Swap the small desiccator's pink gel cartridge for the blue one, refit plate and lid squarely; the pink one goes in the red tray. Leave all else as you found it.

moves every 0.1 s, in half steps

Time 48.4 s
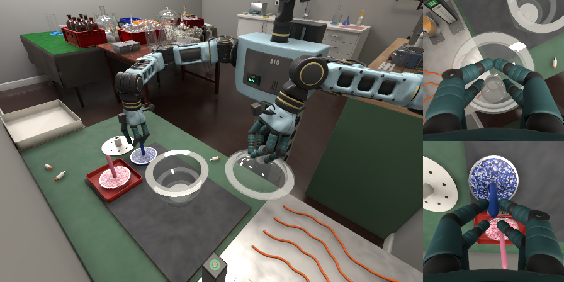C538 R434623411493599492578500437011t519487631i519514631m481512630r481486631e454568491 L534589354465593487466500594000t519507629i519493629m481480631r481521631e630547355

Rt500509496i500486494m500487494r500513494 Lt500499500i500501500m500506498r500494498
Lt500496498i500506497m500512496r500488496
Rt500508497i500487495m500493497r500507497 Lt500494498i500509496m500515495r500485495
Lt500495498
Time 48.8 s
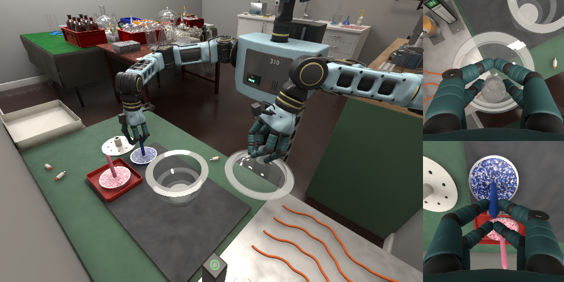C538 R434623411493599492578500437008t519489630i519513630m481506628r481493628e454568491 L534589354465593487466500594000t519506629i519494629m481480631r481520631e630547355

Lt500501500i500499500m500506498r500494498
Lt500502501i500498501m500503499r500496499
Li500498501
Lt500499500i500501500m500506498r500494498
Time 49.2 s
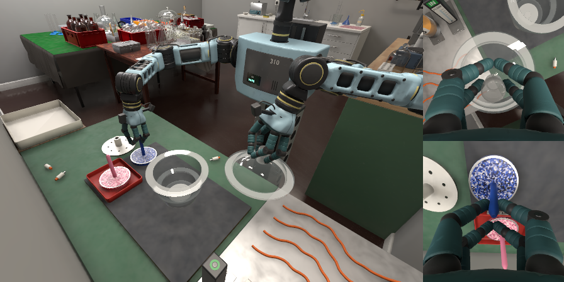C538 R434623411493599492578500437008t519489630i519513630m481505628r481493628e454568491 L534589354465593487466500594000t519508630i519493629m481479631r481521631e630547355

Lt500495498i500506497m500512496r500488496
R502492502 Lt500494497i500509496m500515495r500485495
R502478502
R502456502 Lt500501500i500499500m500506498r500494498
